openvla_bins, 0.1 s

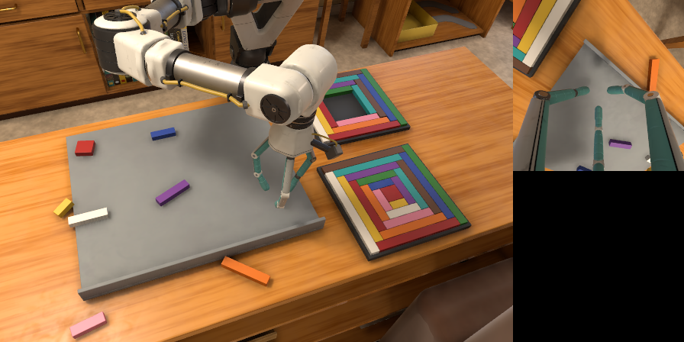R 44 43 859, -11 65 75, -86 31 -40, 40, tips 0 -26 200, 23 13 199, -23 13 200. Base. Camera 776, 4 -63 -78

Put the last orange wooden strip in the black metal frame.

122 139 119 129 121 116 58 128 128 128 128 128 128 128 128 128 128 128 128
